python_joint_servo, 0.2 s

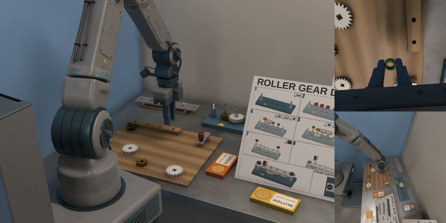R joints -19 32 -10 116 9 34 86, 502 86 95, -1 0 -100, 99 13 -1, 20. Torso joints 595. Base. Camera -538 -693 765, 72 54 -44, 58 -81 -5
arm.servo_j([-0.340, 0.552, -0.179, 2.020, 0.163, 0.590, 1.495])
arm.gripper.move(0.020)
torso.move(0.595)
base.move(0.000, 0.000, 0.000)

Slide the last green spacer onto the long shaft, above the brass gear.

arm.servo_j([-0.275, 0.625, -0.184, 1.845, 0.162, 0.690, 1.444])
arm.gripper.move(0.010)
